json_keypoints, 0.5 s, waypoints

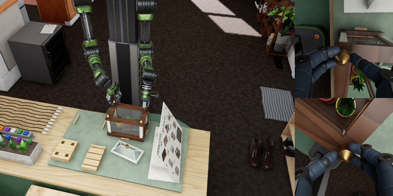R 471 96 1030, 0 0 -100, 69 -72 0, 17, tips 0 -17 144, 12 16 146, -12 17 146. L 471 319 1030, 0 0 -100, 100 -2 0, 16, tips 0 17 143, 12 -15 145, -12 -17 146. Base. Camera 1686 591 2301, -71 -15 -69, -22 97 1
{"right": {"points": [471.1, 95.8, 1149.9, 458.3, 108.8, 1029.9, 483.6, 82.3, 1029.9], "thumb": [0.0, -17.4, 144.1], "index": [11.5, 16.2, 145.9], "middle": [-11.5, 16.5, 145.8]}, "left": {"points": [471.7, 318.9, 1149.6, 489.1, 318.5, 1029.6, 453.5, 319.3, 1029.7], "thumb": [0.0, 16.9, 143.4], "index": [11.5, -14.7, 145.1], "middle": [-11.5, -16.9, 145.7]}, "base": [0.0, 0.0, 0.000]}

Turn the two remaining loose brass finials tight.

{"right": {"points": [472.5, 96.0, 1151.2, 476.5, 106.3, 1031.2, 469.2, 85.9, 1031.2], "thumb": [0.0, -6.5, 140.1], "index": [11.5, 5.6, 143.0], "middle": [-11.5, 7.1, 142.7]}, "left": {"points": [470.0, 317.4, 1151.2, 475.0, 307.5, 1031.3, 465.9, 326.7, 1031.2], "thumb": [0.0, 4.6, 138.7], "index": [11.5, -5.6, 142.2], "middle": [-11.5, -5.6, 141.9]}, "base": [0.1, 0.0, 0.000]}
